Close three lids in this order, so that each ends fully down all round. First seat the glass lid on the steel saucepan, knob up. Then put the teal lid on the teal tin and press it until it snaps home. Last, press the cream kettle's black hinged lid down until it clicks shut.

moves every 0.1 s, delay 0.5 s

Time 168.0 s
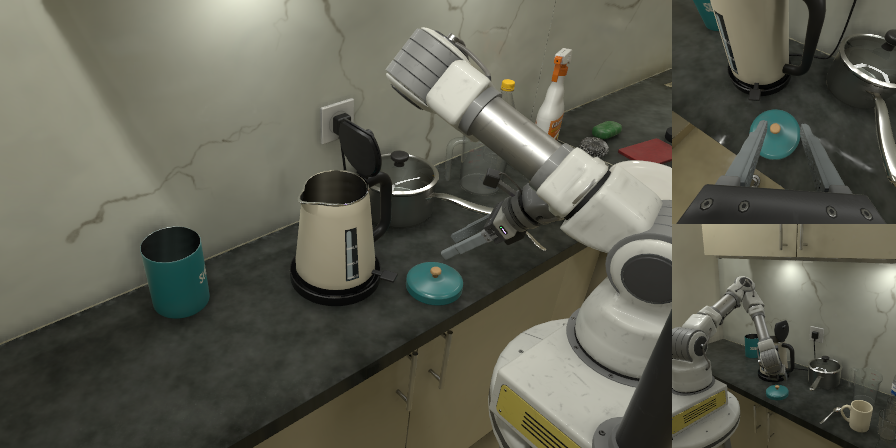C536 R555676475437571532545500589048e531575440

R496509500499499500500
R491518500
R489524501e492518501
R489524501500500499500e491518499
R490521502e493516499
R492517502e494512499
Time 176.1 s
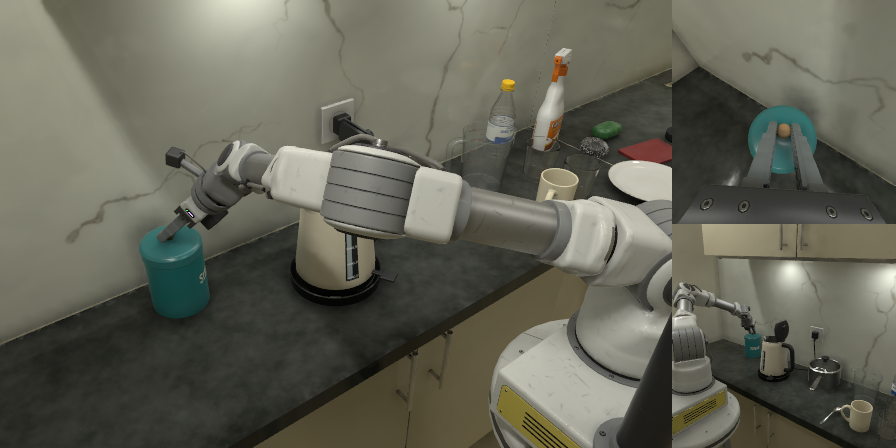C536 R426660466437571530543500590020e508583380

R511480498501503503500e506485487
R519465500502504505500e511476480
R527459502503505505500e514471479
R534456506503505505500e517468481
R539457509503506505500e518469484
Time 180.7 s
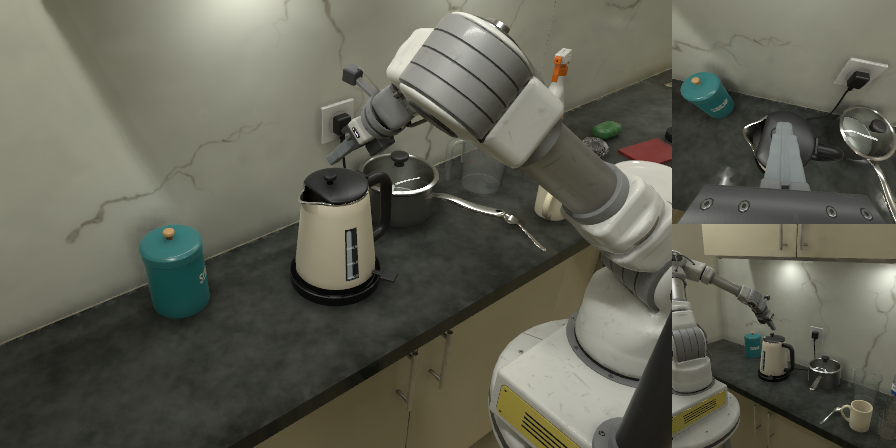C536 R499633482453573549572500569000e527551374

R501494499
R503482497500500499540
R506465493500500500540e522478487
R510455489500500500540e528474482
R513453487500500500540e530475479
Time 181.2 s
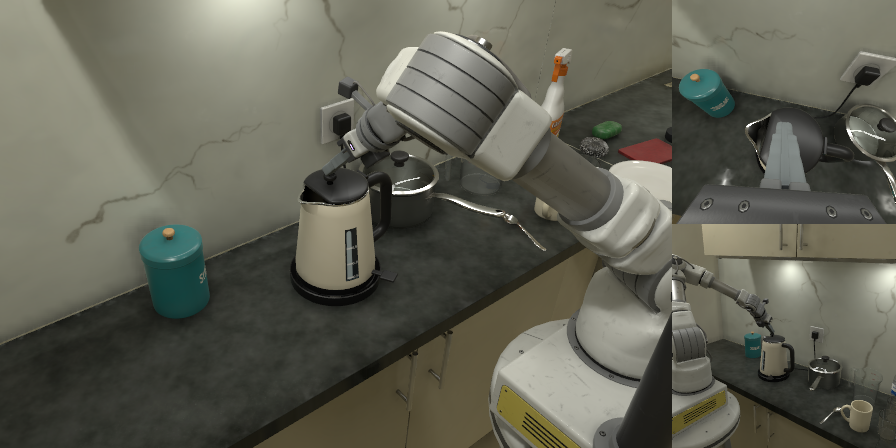C536 R498637481452573549572500569000e524554373

R514456486500500500540e529480478
R512465488500500500535e521488481
R508475492
R504487496
hold
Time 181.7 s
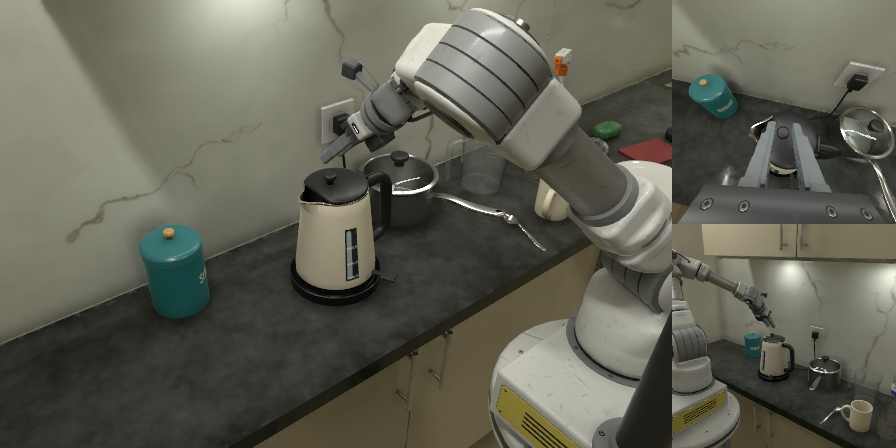C536 R500626479453573549572500570030e531547369

hold
hold
hold
hold
hold
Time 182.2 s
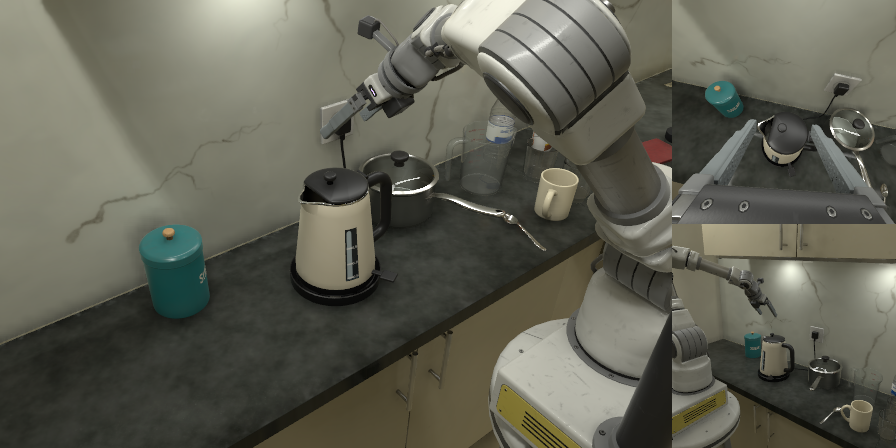C536 R505611474453573549572500570080e541541361

hold
hold
hold
hold
hold
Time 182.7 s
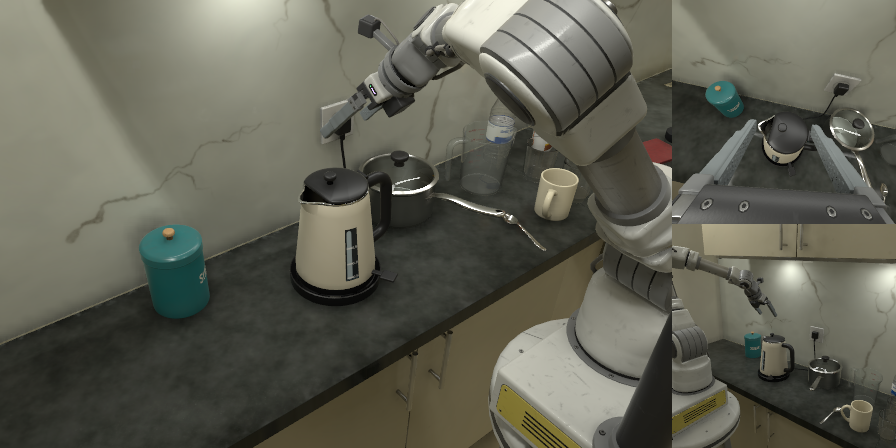C536 R505611474453573549572500570080e541541361

hold
hold
hold
hold
hold
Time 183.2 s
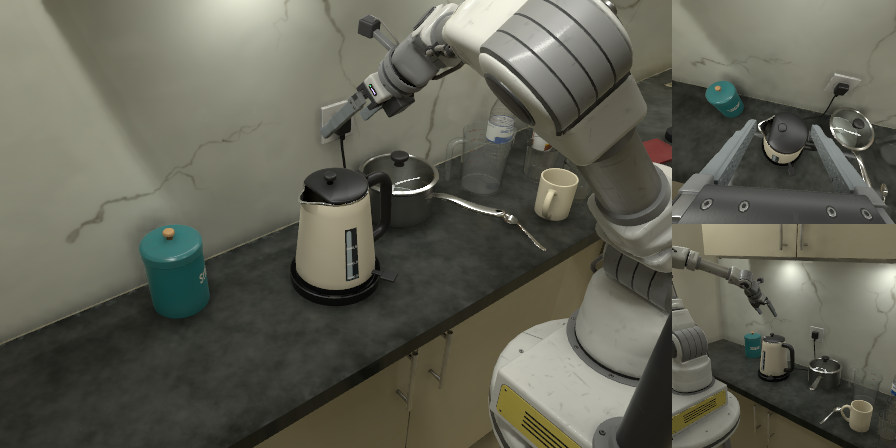C536 R505611474453573549572500570080e541541361

done
